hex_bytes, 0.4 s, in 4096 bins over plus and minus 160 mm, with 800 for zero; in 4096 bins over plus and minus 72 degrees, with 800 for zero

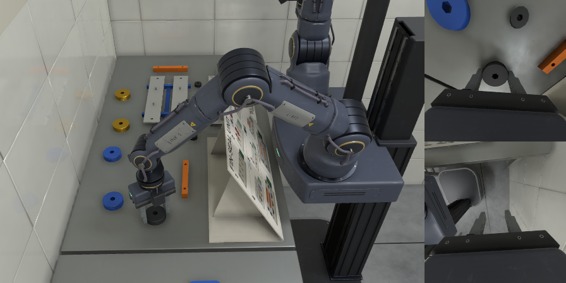R 335 716 1429, 0 100 0, -2 0 100, 43. L -151 882 727, 0 100 0, 85 0 52, 56. Base. Camera 1759, 0 65 76, 100 0 0

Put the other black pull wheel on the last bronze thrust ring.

7FF7FC7FE8008008009BD8A288354E8048017A795A800800800
